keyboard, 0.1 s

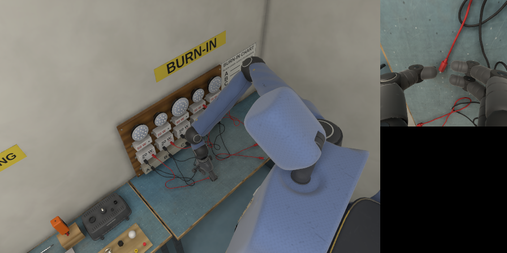R -7 1381 886, 12 99 5, -59 3 81, 22, tips 0 -23 158, 15 22 160, -15 22 160. Base. Camera 1424, -6 73 68, 100 8 0

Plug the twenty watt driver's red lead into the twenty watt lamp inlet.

> d1 f2
